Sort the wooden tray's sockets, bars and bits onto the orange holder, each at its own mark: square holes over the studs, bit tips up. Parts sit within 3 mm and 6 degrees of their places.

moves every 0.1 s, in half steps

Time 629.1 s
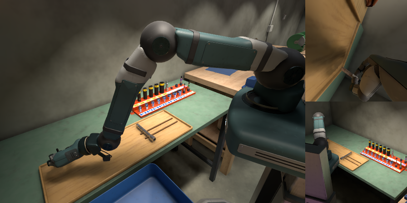C529 R406616363425536555440498420000t518535606i519555608m506545564e504515359

R500514502509498502500
R500516500
R500512500
R500502500500500502500
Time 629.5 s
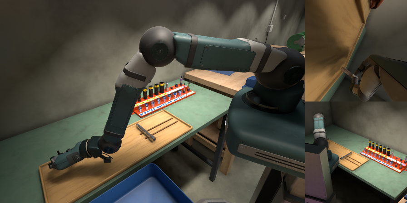C529 R406618363425534556440500420000t518535606i519555608m506545564e503518359

hold
R500500500500500500500
R500500500
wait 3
R500510498502500498500
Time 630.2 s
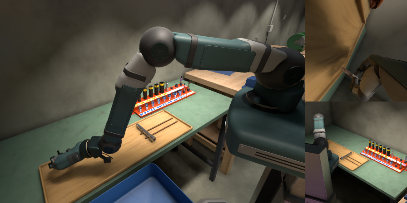C529 R406618363424534556441500420000t518535606i519555608m506545564e503518359

R500520498503498497500
R500522498503498497500i501496497
R502516498
R505508497
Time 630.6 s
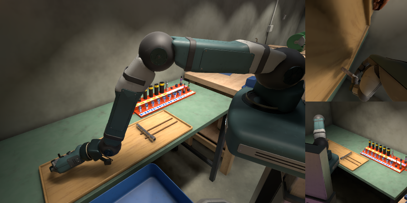C529 R406622362425534556441503419000t518535606i519555608m506545564e503521359

R511504493t499501500i500497498m500500501
Rt500502500
Rt500502499i501496498
Rt501503499
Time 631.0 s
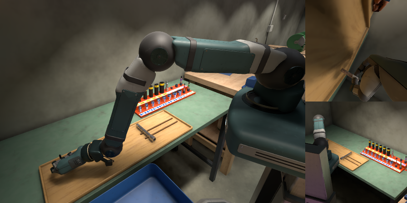C529 R407622362424534556442502419000t517534607i519555608m506544565e503521359

Rt501504498
R500502500
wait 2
Rt500502499i500498499
Rt500500501i500499500
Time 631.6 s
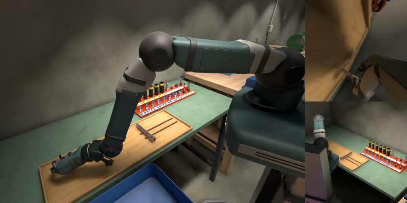C529 R407622362424534556442502419000t517534606i519555608m506545565e503521359

Rt500498500i500502500
Rt501495502i500505500
Rt500491500i499512499m500500502
Rt500495499i499510499m500499505
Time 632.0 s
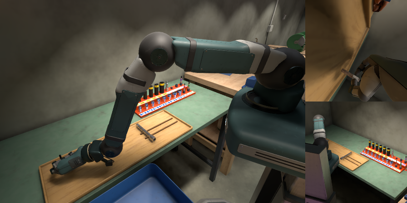C529 R407623362424535556442503419008t517529608i519561608m506545566e503521359

Ri499506500m500500506
Rm500500505
Rm500500504
hold
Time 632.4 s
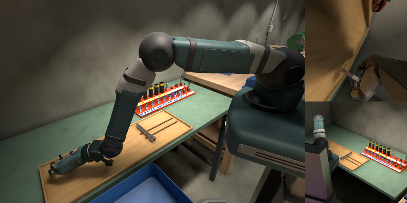C529 R407623362424535556442503419013t517527606i518567608m506544573e503521359

hold
Rt500500501i499501502m500500501
Rt501494509i498508511
Rt501483517i497523517
Rt500469516i499531513
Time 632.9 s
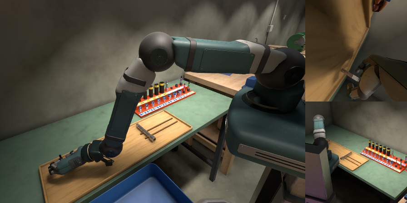C529 R407623362424535556442503419033t518516620i514584624m506544574e503521359

Rt498470508i500525505
Rt498478500
Rt498490498i500506498
Ri500504499
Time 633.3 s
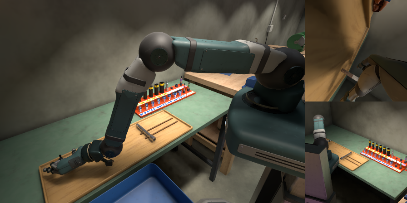C529 R407623362424535556442503419069t516489623i515602625m506544574e503521359

hold
R500490500t500511501i500488501
R500470500i500489501
R502450500497502497500t500514501i500486501
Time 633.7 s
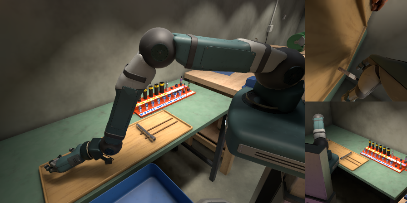C529 R407619362424535555442503419055t516499625i515593625m506544574e503519359

R502440500490504492500t499511500i500489500
R500444500483506487500t499511500i500488500
R498460502478508484500t500511500i500490500
R498474502478510482500t500511500i500489500
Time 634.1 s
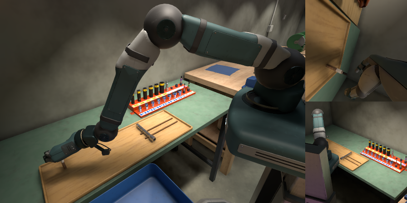C529 R407609361431548554438498422034t515512625i515579626m506544574e506507359

R500484500478512482500t500510500i500488500
R500488500478512482500t500509500i500489500
R500492500478512482500t500509500i500494500
R498492500478514482500t500500499i500496499
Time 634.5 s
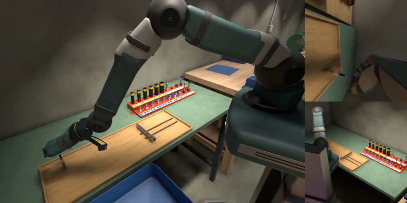C529 R408607361443565550431494428018t515523625i515568626m506544574e508501360

R498494500475516481500t501505499i501492499m500500498
R498494500475518481500t500501500i500498500m500499500
R498496500478516482500t500505499i500496499m500500499
R498496500480514486500t500503500i499503500m500500501
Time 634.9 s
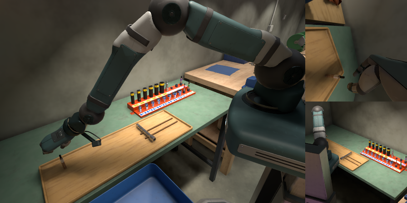C529 R408607361458580544422492438012t515526624i516563625m506543573e509499360

R500496500485512487500
R500496500487510489500
R500498500490510492500
R498500500490508492500
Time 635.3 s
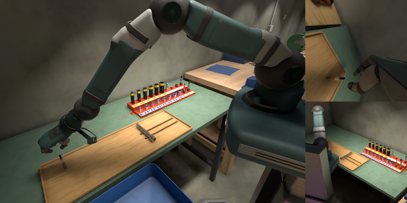C529 R408607361467586539417493445012t515527624i515566625m506544574e510499361

R498500500492508492500
R500500500492508492500
R500498500490508494500
R500498500490508494500
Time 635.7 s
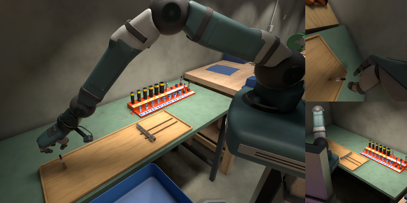C529 R408607361474590535413494451012t515527624i515566625m506544574e509499361

R498500500492508492500
R498500500492508492500
R500500500492510492500
R500500500492510493500
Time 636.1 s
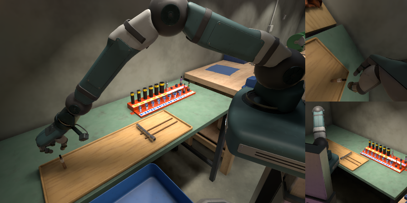C529 R408607361482593531410497457012t515527624i515566625m506544574e509500361

R500500500492510493500
R500504502492510493500
R498506502492510493500
R498510500494508493500
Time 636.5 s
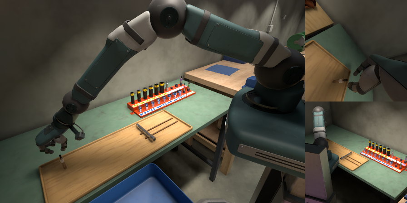C529 R408608361489596527407499464012t515527624i515566625m506544574e508501362

R500516500
R500516500
hold
hold
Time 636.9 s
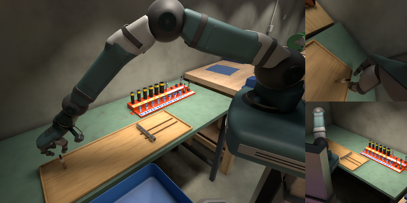C529 R408611361490596526407500464012t515527624i515566625m506544574e508503362

hold
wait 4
R504514499t500501500i500499500
R506528499t500505499i501495499m500500498
R504536499t500501500i500499500m499500500
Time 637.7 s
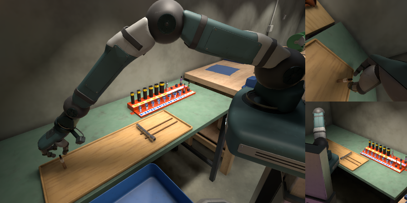C529 R409613361490596526407500464010t515529624i515564625m506544574e507505362

R500536500t500504499i500496499m500500499
R500530500t500499500i500501500m500500501
R500520500t500503499i500497499m500500499
R500508500t500503499i500497499m500500497
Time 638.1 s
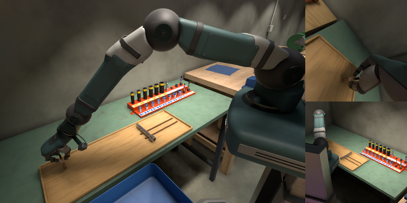C529 R409620361490596526407500464007t515531623i516562624m506544573e505509362

R502504500
Rt500502500i500498500m500500497
Rm500500497
Rt500500502i500501502m500500504
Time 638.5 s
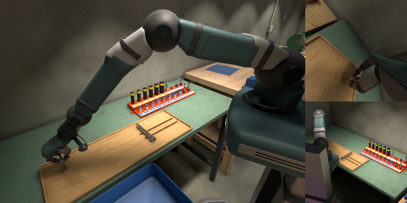C529 R409620360490596526407500464002t516534623i516559624m506544569e505509361

Ri500500502
Rt500502501i500498501
Rt499504500i500495500
Rt500505500i501494500
